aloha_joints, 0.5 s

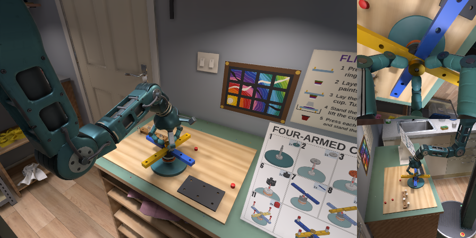R joints -23 0 105 -9 -66 -167, 420 125 99, 0 0 -100, -98 -18 0, 32, tips 0 -25 136, 21 12 136, -21 12 136. Torso joints 827. Base. Camera 115 -361 547, 51 70 -50, 80 -59 -1
[-0.398, -0.008, 1.829, -0.158, -1.144, -2.908, 0.22, 0.000, -0.025, 0.136, 0.021, 0.012, 0.136, -0.021, 0.012, 0.136, 0.827, 0.000, 0.000, 0.000]

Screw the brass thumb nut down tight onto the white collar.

[-0.384, -0.011, 1.822, -0.125, -1.129, -2.951, 0.15, 0.000, -0.020, 0.136, 0.017, 0.010, 0.136, -0.017, 0.010, 0.136, 0.827, 0.000, 0.000, 0.000]
